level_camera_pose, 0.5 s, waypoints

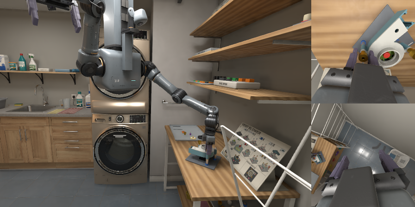R -280 -130 488, 30 90 -31, -72 0 -69, 94. L 368 514 997, 0 100 0, 10 0 99, 35. Base. Camera 1515, 1 19 98, 100 -3 0
R430467372530590469428500431094 L592628499500600500510500599035 B500500500

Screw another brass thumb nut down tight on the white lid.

L592628499500600500413500550035
